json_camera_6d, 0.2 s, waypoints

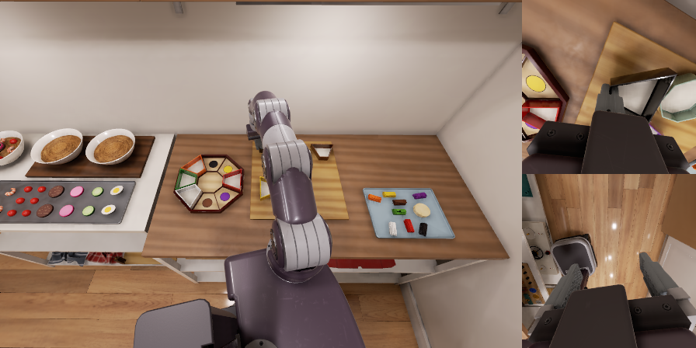R 523 675 258, 0 56 83, 21 81 -55, 94. L -11 -129 1008, 0 55 84, 98 -18 12, 2. Base. Head 78 56. Camera 844, 0 -56 -83
{"right": {"position": [0.523, 0.675, 0.258], "rotation": [0.978, -0.172, 0.117, 0.208, 0.811, -0.547], "gripper": 0.094}, "left": {"position": [-0.011, -0.129, 1.008], "rotation": [-0.216, -0.817, 0.535, 0.976, -0.181, 0.119], "gripper": 0.002}, "base": [0.000, 0.000, 0.000], "head": [1.362, 0.977]}

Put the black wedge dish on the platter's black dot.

{"right": {"position": [0.522, 0.675, 0.258], "rotation": [0.978, -0.172, 0.116, 0.208, 0.811, -0.546], "gripper": 0.094}, "left": {"position": [-0.044, -0.122, 0.992], "rotation": [-0.413, -0.762, 0.500, 0.911, -0.343, 0.230], "gripper": 0.000}, "base": [0.000, 0.000, 0.000], "head": [1.359, 0.977]}
